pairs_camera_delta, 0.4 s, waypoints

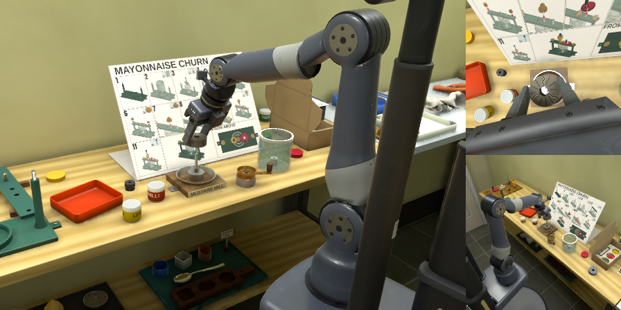R -98 -51 1265, -39 66 65, 68 -28 68, 52. Camera 625, 5 -91 -42

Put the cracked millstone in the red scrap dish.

position x=-133 y=+36 z=-74 rotation rx=+0.3 ry=-14.1 rz=-6.0 grip=-8
